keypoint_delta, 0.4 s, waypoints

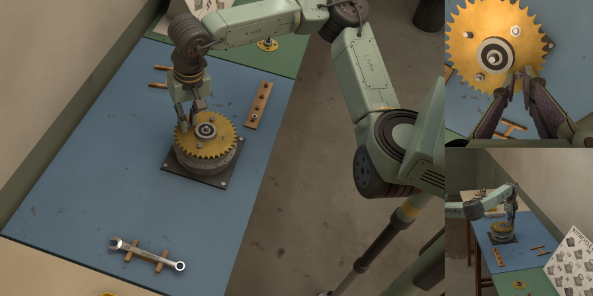R -19 795 699, 0 100 0, -93 0 -38, 13. Base. Camera 903, 6 79 61, 100 -8 0

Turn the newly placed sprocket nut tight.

R498500498487500521513500479 B500500500
